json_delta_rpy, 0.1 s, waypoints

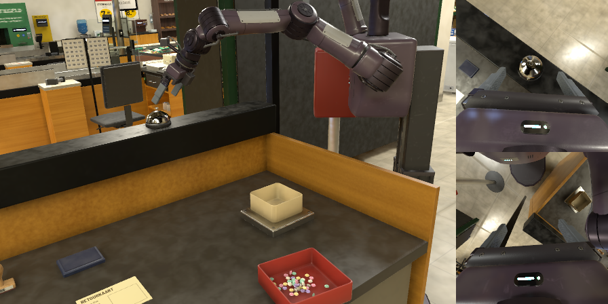R 306 37 585, 0 0 -100, 0 100 0, 110. L 744 330 372, 60 -13 -79, -21 -98 0, 109. Camera 315 1538 632, 18 -92 -34, -98 -17 -5

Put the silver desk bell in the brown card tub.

{"right": {"position": {"x": 0.1, "y": 0.0, "z": -0.7}, "rotation": {"roll": 0.1, "pitch": 0.0, "yaw": 0.0}}, "left": {"position": {"x": 20.9, "y": -6.1, "z": -49.7}, "rotation": {"roll": 0.0, "pitch": -0.1, "yaw": 0.0}}}
